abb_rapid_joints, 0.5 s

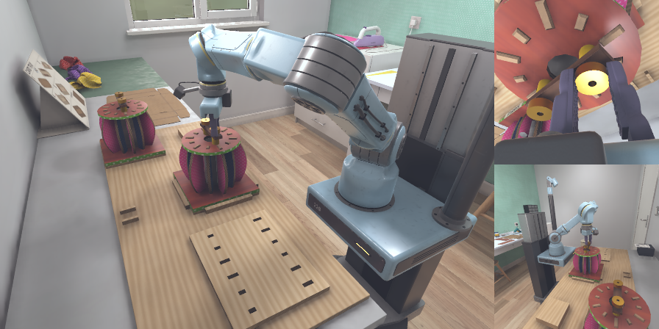R joints -28 55 -98 112 23 102 93, 430 -200 213, 0 1 -100, 50 87 1, 24. Torso joints 447. Base. Camera 677 475 540, -38 -76 -53, -89 45 0
MoveAbsJ [-27.5,55.2,-98.5,111.5,22.8,102.4,92.9], vmax, fine, tool0;
g_MoveTo 24.5;
Set_torso [447.4];
Set_base [0.0,0.0,0.0];

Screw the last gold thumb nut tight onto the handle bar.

MoveAbsJ [-27.3,59.3,-102.1,112.4,22.9,107.5,103.9], vmax, fine, tool0;
g_MoveTo 34.5;
